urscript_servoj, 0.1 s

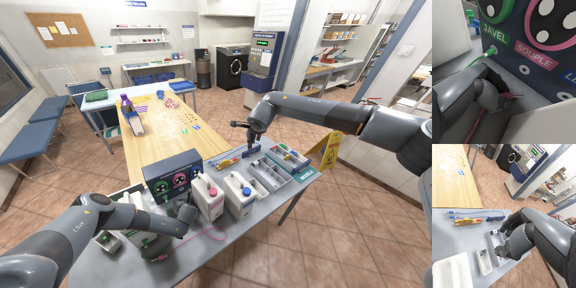R joints 88 57 -83 86 -114 67 -112, 656 -131 1268, 0 -1 -100, 97 -23 0, 34, tips 17 22 124, 26 72 124, 6 72 124, -13 40 67. L joints 49 36 -109 77 15 -63 -151, 564 197 894, 63 -24 -74, -4 -96 28, 2, tips 16 -33 123, 25 -59 125, 6 -44 73, -13 -40 65. Torso joints 921. Base. Camera 136 4 1687, 77 3 -63, 4 -100 0
servoj([1.5383, 1.0013, -1.4418, 1.4955, -1.9885, 1.1697, -1.9622]) # right
rq_move(165) # right
set_thumb([0.017, 0.022, 0.124]) # right
set_index([0.026, 0.072, 0.124]) # right
set_middle([0.006, 0.072, 0.124]) # right
set_ring([-0.013, 0.040, 0.067]) # right
servoj([0.8604, 0.6300, -1.9081, 1.3471, 0.2538, -1.0961, -2.6338]) # left
rq_move(250) # left
set_thumb([0.016, -0.033, 0.123]) # left
set_index([0.025, -0.059, 0.125]) # left
set_middle([0.006, -0.044, 0.073]) # left
set_ring([-0.013, -0.040, 0.065]) # left
set_torso([0.921])
set_base([0.000, 0.000, 0.0000])

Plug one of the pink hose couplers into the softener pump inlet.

servoj([1.5388, 1.0021, -1.4417, 1.4973, -1.9888, 1.1705, -1.9612]) # right
set_thumb([0.017, 0.021, 0.123]) # right
set_index([0.026, 0.073, 0.124]) # right
set_ring([-0.013, 0.040, 0.066]) # right
servoj([0.8651, 0.6510, -1.9068, 1.3830, 0.2507, -1.1092, -2.6327]) # left
rq_move(255) # left
set_thumb([0.017, -0.043, 0.121]) # left
set_index([0.024, -0.050, 0.121]) # left
set_middle([0.006, -0.044, 0.070]) # left
set_ring([-0.013, -0.040, 0.062]) # left
